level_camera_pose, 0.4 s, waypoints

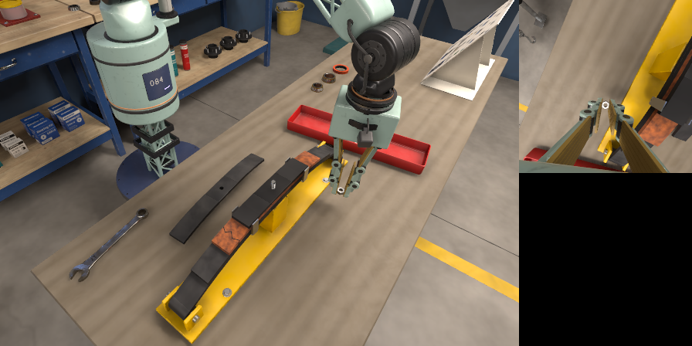R 211 575 538, -1 100 1, -94 -2 33, 16. Camera 645, 1 71 71, 100 -2 0
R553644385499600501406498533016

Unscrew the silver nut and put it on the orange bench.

R555654386500600500407500537000
